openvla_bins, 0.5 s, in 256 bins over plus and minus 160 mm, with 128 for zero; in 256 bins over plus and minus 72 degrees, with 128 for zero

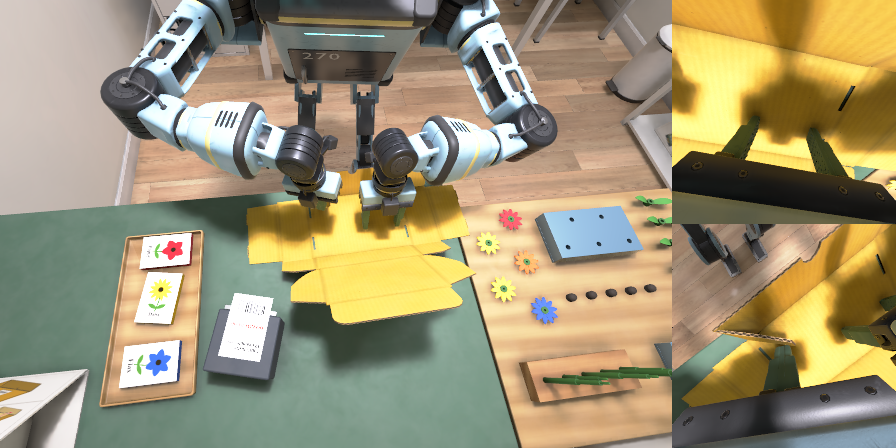R -34 -45 746, 13 37 92, 95 20 -22, 0. L 107 -5 764, -1 61 79, 99 -9 8, 66. Base. Camera 707, 4 -41 -91

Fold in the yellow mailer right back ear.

64 177 98 122 151 149 0 128 128 128 128 128 128 153 128 128 128
